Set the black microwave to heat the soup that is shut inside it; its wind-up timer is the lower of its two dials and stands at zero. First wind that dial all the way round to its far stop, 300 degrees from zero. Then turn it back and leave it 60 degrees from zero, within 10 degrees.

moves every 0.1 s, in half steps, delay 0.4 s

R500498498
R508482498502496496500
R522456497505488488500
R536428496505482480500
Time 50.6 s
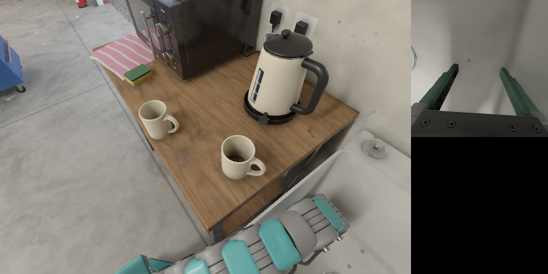C554 R565702282500600500443500582080e512613257

R544410497505476474500
R546396495506472470500
R544384493504470466500
R537378492500470462500
R526372493498470460500
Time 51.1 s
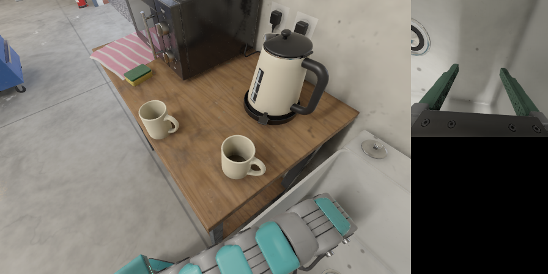C554 R571691281510599503435504576080e510608255

R510372493496468460500
R497370490493468456500
R479372487489470453500
R465376484487470451500
R455380485485470449500
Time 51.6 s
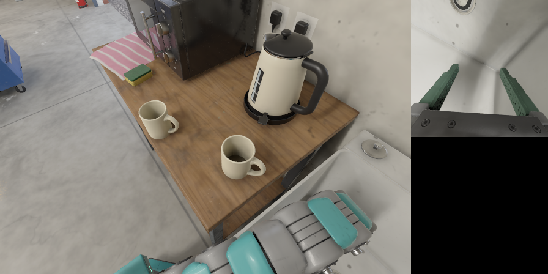C554 R581659280540591511421528555080e498594248

R449384483483470449500
R447388487479470447500
R446386495479468445500
R446382505479466443500
R447378513479464441500
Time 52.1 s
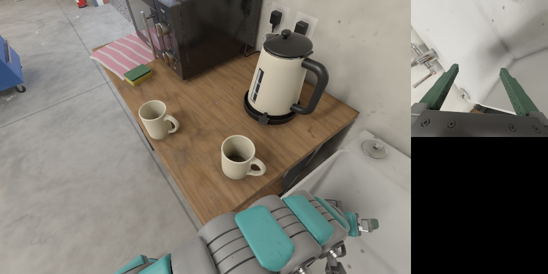C554 R572625276573566518431568526080e470579238

R444382527479464443500
R440384539479464443500
R435394550475462442500
R429400558473462442500
R422416570473462444500
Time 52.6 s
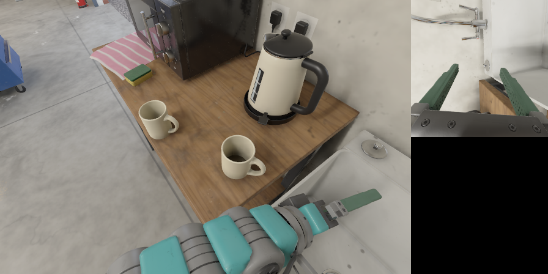C554 R558592278590526534475596492080e442574227

R417434579471462446500
R413450585469464450500
R411466589469468454500
R409478593468470456500
R410490595468472458500
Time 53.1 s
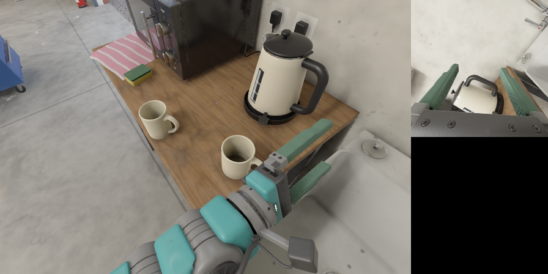C554 R538566294578493562533589468080e435575214

R412498595468476460500e553510511
R412504597468480460500e542506530
R414510595468484462500e527500546
R414516595468488462500e509494559
R413518591468492460500e486486569
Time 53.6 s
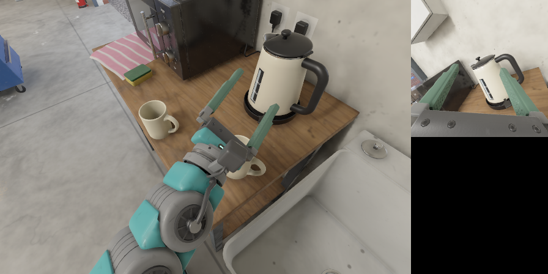C554 R513559320553488584574554461080e444577208

R415518589468498460500
R415522587468502462500
R413528585466506462500
R415528579466508462500e431490590
R417534577466512462500e420496598
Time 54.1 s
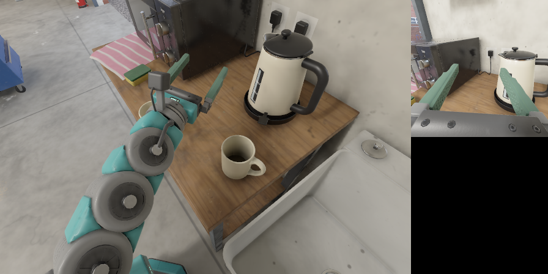C554 R489563346540499591591510460080e449576221

R420540574468518462500e404504603
R422546574468520460500
R422548570470522460500
R422556568470524462500
R428556560472524464500
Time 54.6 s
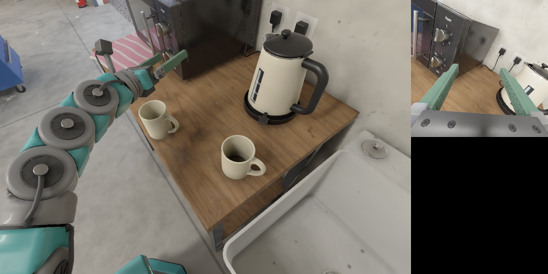C554 R466571370550513586583464457080e432573246

R437554549476520469500
R452544535484516473500
R464536526487514479500
R477524517493510488500
R490510505498504496500
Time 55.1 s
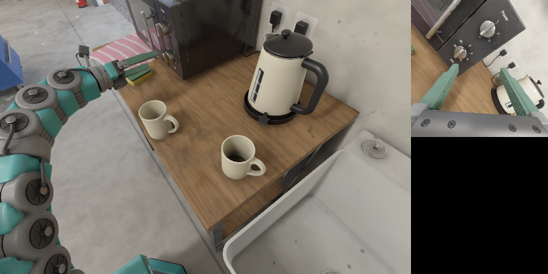C554 R446586388571515569555427459080e403581277

hold
hold
R502498500
R511500511500500500478
R528506530
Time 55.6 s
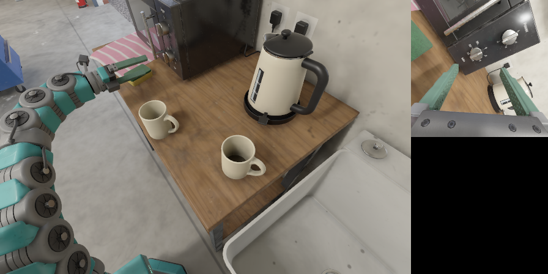C554 R438594394578510561541417461080e391591290

R545512547
R557514557
R557508553500500498500
R552506543
R538502530
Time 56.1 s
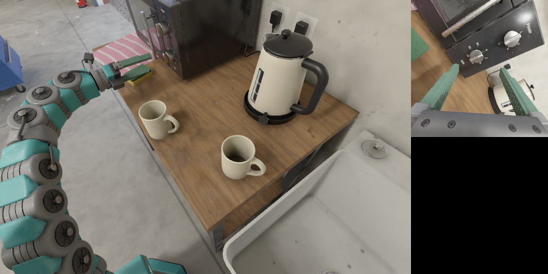C554 R442594398578511561541417462074e393593293

R529496518502500500500
R517500511
hold
hold
hold
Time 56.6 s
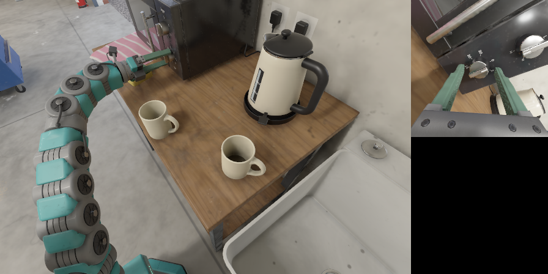C554 R456597410579511561541417462058e401599307

hold
hold
hold
R498496496
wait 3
R500498498500500500460
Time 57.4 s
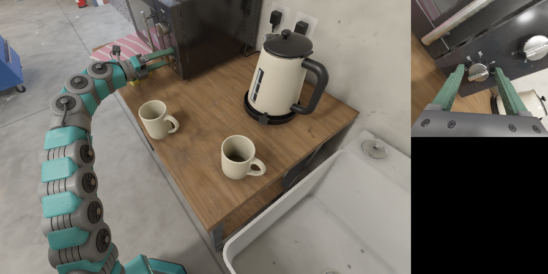C554 R457597412579511561541417462058e403600308

R500498498500500500460
R500498496500500500460
R500498496500500500460
R500498498500500500460
R500496496502500500460
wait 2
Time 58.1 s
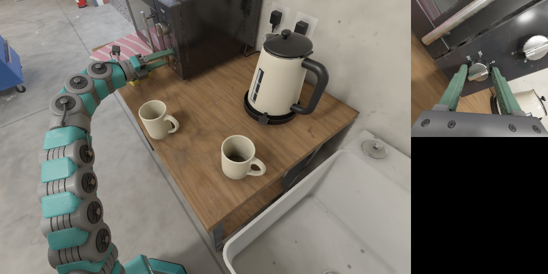C554 R457597412579511561541417462043e403600308

R500496498510500509500
R500496498531502526500
R500496498552506543500
R500496498569508558500
R500496498578510565500
